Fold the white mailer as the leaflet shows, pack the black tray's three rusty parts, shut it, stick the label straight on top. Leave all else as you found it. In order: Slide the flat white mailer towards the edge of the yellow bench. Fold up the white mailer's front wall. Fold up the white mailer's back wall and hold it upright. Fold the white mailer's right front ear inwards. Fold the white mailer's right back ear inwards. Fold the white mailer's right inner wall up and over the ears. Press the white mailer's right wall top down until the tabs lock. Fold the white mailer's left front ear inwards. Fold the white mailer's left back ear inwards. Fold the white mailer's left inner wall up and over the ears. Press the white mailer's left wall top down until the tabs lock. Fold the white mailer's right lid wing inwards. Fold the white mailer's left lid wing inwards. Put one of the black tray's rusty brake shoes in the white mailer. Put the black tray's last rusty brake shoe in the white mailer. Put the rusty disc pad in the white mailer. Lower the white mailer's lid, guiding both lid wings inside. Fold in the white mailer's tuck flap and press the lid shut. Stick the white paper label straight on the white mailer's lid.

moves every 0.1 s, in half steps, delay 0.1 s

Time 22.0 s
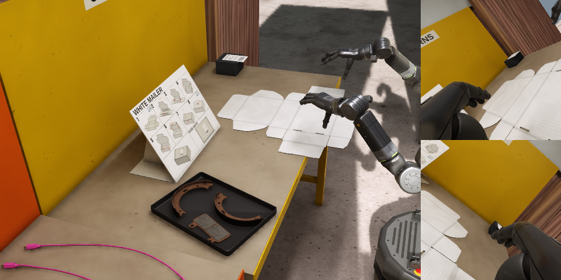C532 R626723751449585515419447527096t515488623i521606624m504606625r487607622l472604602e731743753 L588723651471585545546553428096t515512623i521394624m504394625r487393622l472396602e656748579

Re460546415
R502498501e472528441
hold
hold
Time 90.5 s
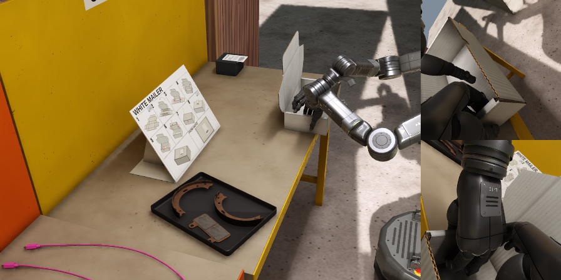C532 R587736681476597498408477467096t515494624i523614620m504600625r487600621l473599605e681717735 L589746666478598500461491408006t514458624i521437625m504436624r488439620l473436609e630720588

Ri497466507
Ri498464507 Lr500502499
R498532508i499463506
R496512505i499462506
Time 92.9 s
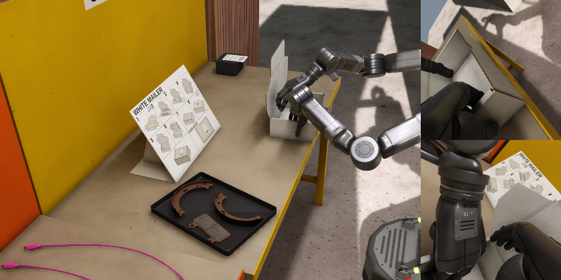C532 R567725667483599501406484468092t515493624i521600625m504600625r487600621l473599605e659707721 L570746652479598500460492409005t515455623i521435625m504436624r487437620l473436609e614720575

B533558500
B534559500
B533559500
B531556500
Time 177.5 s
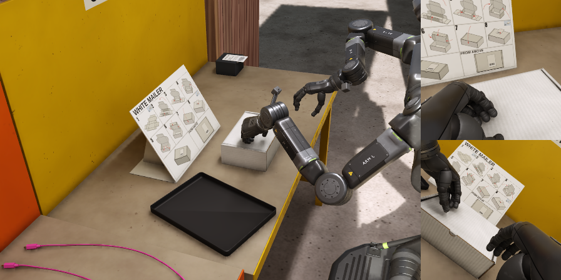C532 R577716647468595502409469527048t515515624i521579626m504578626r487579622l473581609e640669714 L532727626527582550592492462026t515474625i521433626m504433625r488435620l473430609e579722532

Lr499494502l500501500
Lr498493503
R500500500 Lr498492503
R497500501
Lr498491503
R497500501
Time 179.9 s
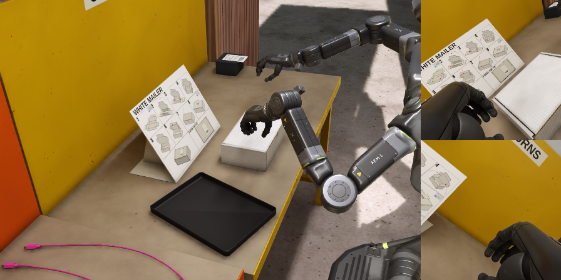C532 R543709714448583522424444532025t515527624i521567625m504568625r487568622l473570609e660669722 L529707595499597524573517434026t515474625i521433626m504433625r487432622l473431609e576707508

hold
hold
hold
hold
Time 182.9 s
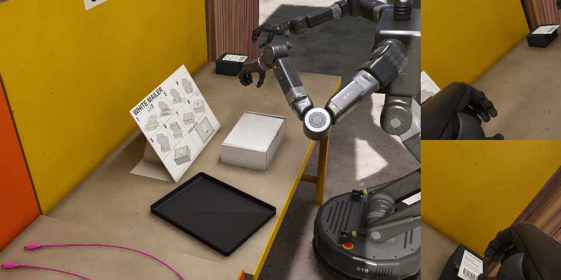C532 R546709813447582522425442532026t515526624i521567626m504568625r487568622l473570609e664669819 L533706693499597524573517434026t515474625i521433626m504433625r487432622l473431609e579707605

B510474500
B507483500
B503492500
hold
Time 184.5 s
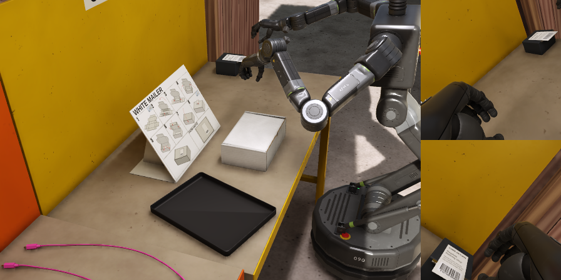C532 R546710825444579524427439531026t515526624i521567626m504568625r487568622l473570609e664672832 L533707706499597524573517434026t515474625i521433626m504433625r487432622l473431609e580707619

R476602485519500546500e468614463
R472600489518500543500e460606453
R463572499513500530500
R455534512508500517500
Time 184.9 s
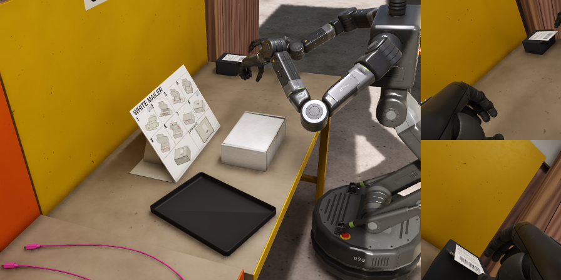C532 R540731823425557532448418523026t515526624i521567626m504568625r487568622l473570609e659694826 L533707706499597524573517434026t515474625i521433626m504433625r487432622l473431609e580707619

R451506520504500506500
R459500518
R474496512
R491496505
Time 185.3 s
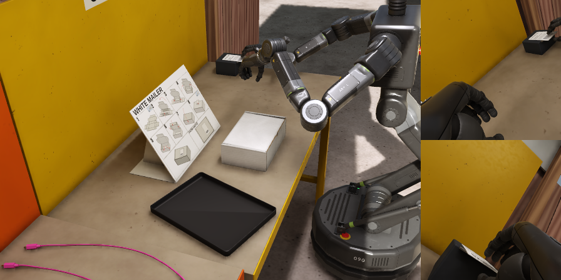C532 R531735826420550534454413520026t515526624i521567626m504568625r487568622l473570609e650699820 L533707706499597524573517434026t515474625i521433626m504433625r487432622l473431609e580707619

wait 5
R502496501
hold
hold
hold
Rt500504500i500496500m500496500r500496500l500497500
Rt500506500i500494500m500495500r500495500l500495500
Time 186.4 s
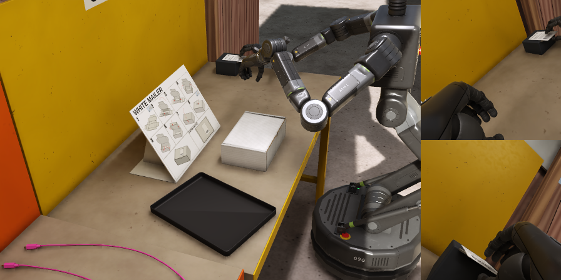C532 R530735827421550534454414520026t515526624i521567626m504568625r487568622l473570609e649699819 L533707706499597524573517434026t515474625i521433626m504433625r487432622l473431609e580707619

Ri500494500m500495500r500495500l500495500
Rt500505500i500494500m500495500r500495500l500495500
Rt500504500i500494500m500495500r500495500l500496500
Rt500504500i500494500m500495500r500495500l500496500
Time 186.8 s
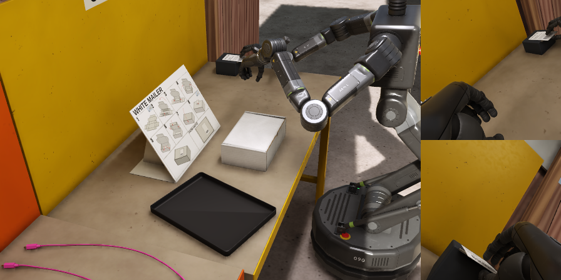C532 R530735827421550534454414520013t515533625i521560626m504562625r487562622l473564609e649699819 L533707706499597524573517434026t515474625i521433626m504433625r487432622l473431609e580707619

Rt499505500i500493500m500495500r500495500l500496500
Rt499505500i500494500m500495500r500495500l500496500
Rt500505500i500497499m500494500r500494500l500496500
Rt500503500i500497499m500497500r500495500l500495500
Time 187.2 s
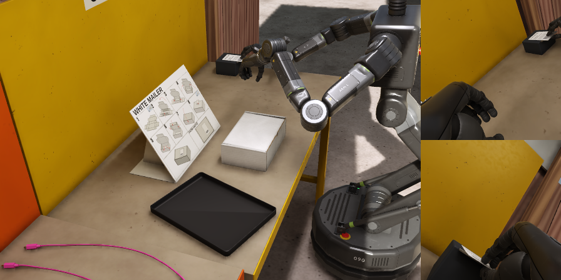C532 R530735827421550534454414520002t515537625i521554627m504555626r487555622l473559609e649699819 L533707706499597524573517434026t515474625i521433626m504433625r487432622l473431609e580707619

R500500500t501506498i499494498m500499499r500493500l500492500
Rt501511496i499493498m500499498
Rt501514495i499492497m500498498r501497499
Rr501496498
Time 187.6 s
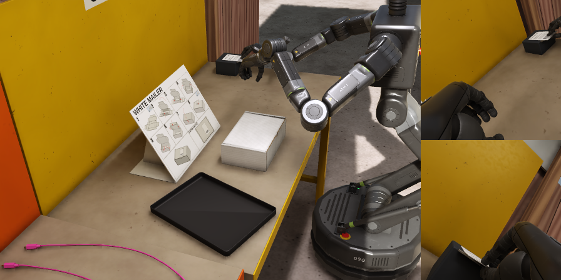C532 R530734827420550534454413520000t515538625i521552626m504553625r487550623l472551609e649699819 L533707705499597524573517434026t515474625i521433626m504433625r487432622l473431609e580707619

Rt501511496
Ri500491497
hold
hold
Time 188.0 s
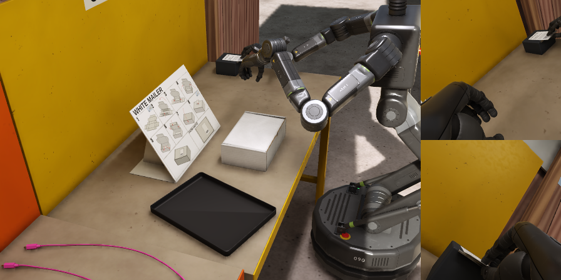C532 R530734827420550535454413519000t515539624i521552626m504553625r487550623l473549609e649699819 L533707706499597524573517434026t515474625i521433626m504433625r487432622l473431609e580707619

R503482499
R502458501497500497500e506472516
R499424502492500488500e511446529
R497402503489500475500e511422534
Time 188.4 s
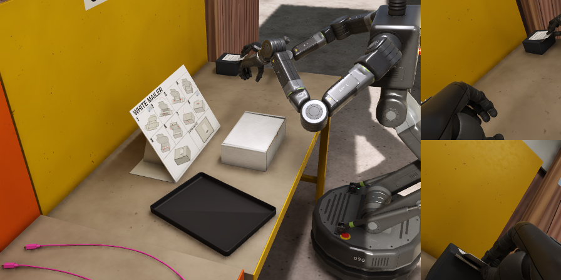C532 R529731827421551534454414520000t515540624i522550626m504553625r487548622l473549609e650697820 L533707706499597524573517434026t515474625i521433626m504433625r487432622l473431609e580707619

R497396501486500467500m500496499e506406531
R498404499484498462500e500396524
R501414498482500459500e493386515
R501418498482500457500
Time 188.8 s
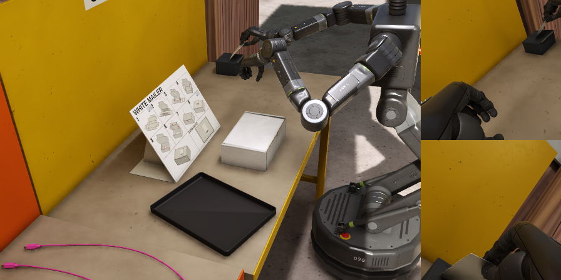C532 R529713827433568529437427527000t515540624i522550626m504553625r488546621l473549609e651680826 L533706706499597524573517434026t515474625i521433626m504433625r487432622l473431609e580707618

R501420498482500457500
R503438499485500465500
R503464497489500480500
Rm501496498
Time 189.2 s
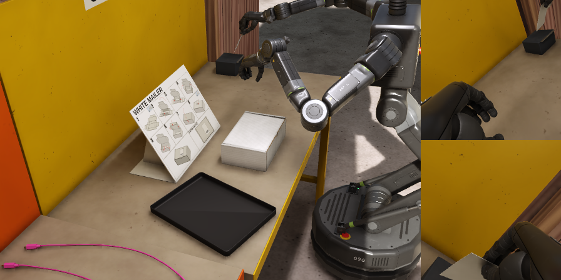C532 R529699827454586520420450534000t515540624i522550626m503553625r488546621l473549609e648659826 L533707706499597524573517434026t515474625i521433626m504433625r487432622l473431609e580707618

hold
R502498501
hold
B499504500
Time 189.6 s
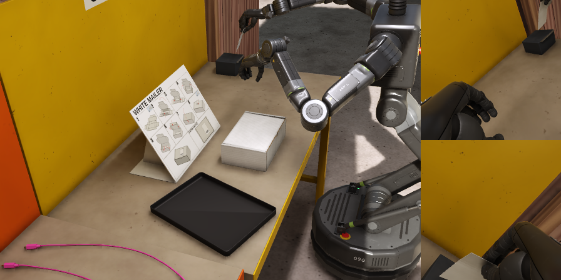C532 R530698827457588518419453535000t515540624i522550626m504553625r488546621l473549609e648656825 L533707706499597524573517434026t515474625i521433626m504433625r487432622l473431609e580707618

B496512500
Ri499494498m500495497 B492521500
B488530500
B485538500
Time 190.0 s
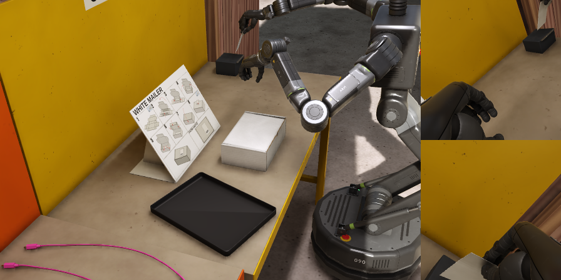C532 R530698823457589518419454535000t515540624i522550626m504553625r488546621l473549609e648656821 L533707702499597524573517434026t515474625i521433626m504433625r487432622l473431609e580707614

B483546500
B480552500
B479557500
B477561500
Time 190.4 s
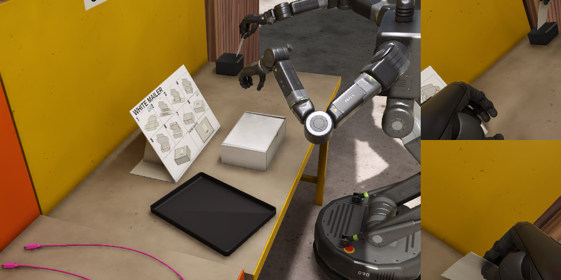C532 R529698802457588518419453535000t515540624i522550626m504552625r488546621l473549609e647656801 L532707681499597524573517434026t515474625i521433626m504433625r487432622l473431609e579707593

B476565500
B475566500
B475567500
B475565500
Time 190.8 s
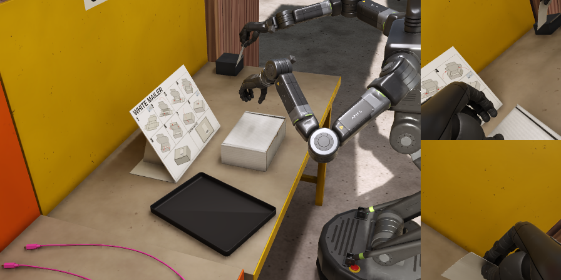C532 R528698774457588518419453535000t515540624i522550626m504552625r488546621l473549609e646656772 L531707652499597524573517434026t515474625i521433626m504433625r487432622l473431609e578707565

B476562500
B477559500
B479555499
B482549499
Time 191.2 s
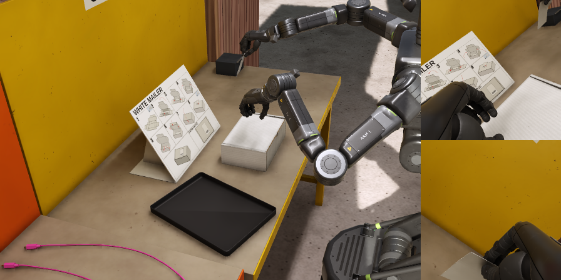C532 R527698744457588519419453535000t515540624i522550626m504552625r488546621l473549609e645657743 L530707623499597524573517434026t515474625i521433626m504433625r487432622l473431609e577707536

B485542500
B487535500
B490526500
B493517500
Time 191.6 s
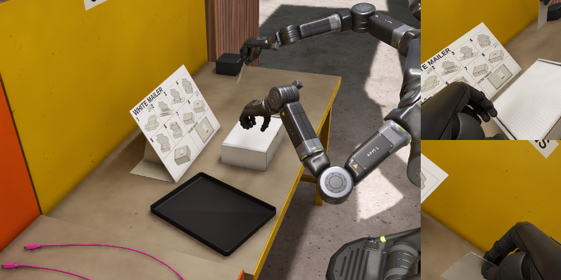C532 R526697725457588519419453535000t515540624i522550626m504552625r488546621l473549609e644657723 L529707603499597524573517434026t515474625i521433626m504433625r487432622l473431609e576707517

Rt502510497m501495497 B497508500
hold
hold
hold
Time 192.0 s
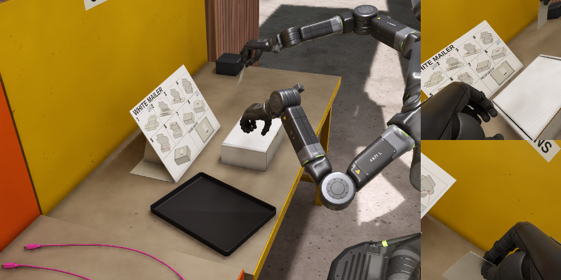C532 R526697720457588519419453535000t515540624i522550626m505552624r488546621l473549609e644657718 L529707599499597524573517434026t515474625i521433626m504433625r487432622l473431609e576707512

hold
hold
hold
hold
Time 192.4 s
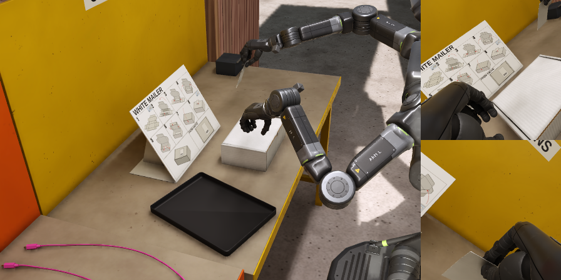C532 R526698720457588518419453535000t515540624i522550626m505552624r488546621l473549609e644656719 L529707599499597524573517434026t515474625i521433626m504433625r487432622l473431609e576707512

hold
hold
R503498499
R502496496 L500498500
R507492461 L485502509495516502500
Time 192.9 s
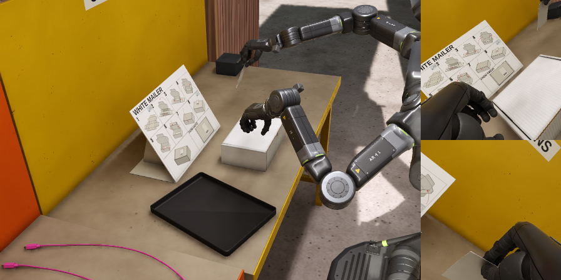C532 R526698720457588518419453535000t515540624i522550626m505552624r488546621l473549609e644657719 L529707599499597524573517434026t515474625i521433626m504433625r487432622l473431609e576707512

R512486417499502502500 L466506522489534504500
R513480385e480488486 L452508528484546506500
R514480379497504501500e470482480 L449508529484548506500
R515478377 L449508529484548506500
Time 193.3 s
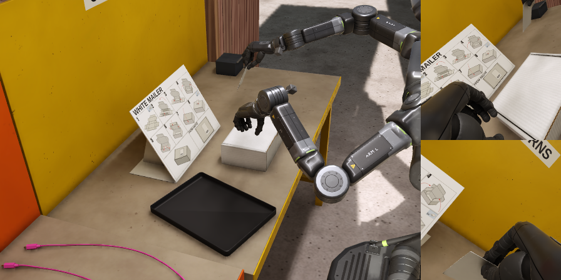C532 R528696707457588519419453536000t515540624i522550626m505552624r488546621l473549609e643656718 L524708602501598518558513420026t515474625i521433626m504433625r487432622l473431609e572704518

R517484378498504499500 L451512530482550505500
R516478380e456484467 L450508532483550508500
R518480380497502501500e449480457 L451508530483548508500
R518480380497504501500e446482451 L467506520489534506500
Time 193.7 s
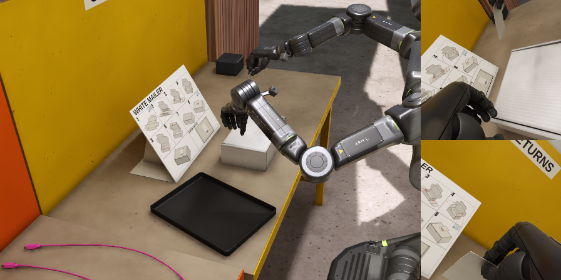C532 R530692683457588518421453539000t515540624i522550626m505552624r488546621l473549609e635653712 L513710608502600505528505404026t515474625i521433626m504433625r487432622l473431609e564696531

R515478381e445480446
R516488380500502504500e443490441
R516492380502502510500e442494434
R514518407509502524500
